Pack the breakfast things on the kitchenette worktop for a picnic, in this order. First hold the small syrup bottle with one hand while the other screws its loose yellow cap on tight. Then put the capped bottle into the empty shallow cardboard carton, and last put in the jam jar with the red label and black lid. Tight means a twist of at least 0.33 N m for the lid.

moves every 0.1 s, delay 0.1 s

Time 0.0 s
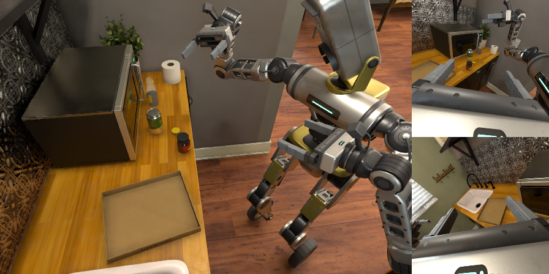C546 R493594430447523418423528557110e523647505 L556610362434519573575505566110e626660302

hold
R498500501
R492501504501502499500
R482502508502504498500
R471504514503507497500
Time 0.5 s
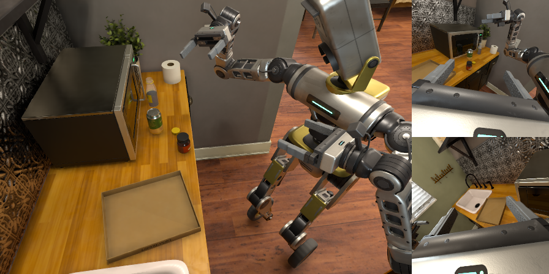C546 R491594431446524419424528559110e523647505 L556610362434519573575505566110e626660302

R460508521504509496500e499498500
R451513528506511494500e498498499
R445519534508513493500e499495501
R443527541510515491500e499496501
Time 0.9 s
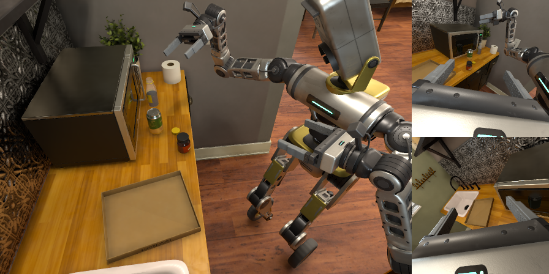C546 R472599441437535430436528571110e523645506 L556610362434519573575505566110e626660302

R444535547512516489500e499496501
R447542553513516487500e500494503
R454548558515515485500e500493503
R463551560516514484500e500494502
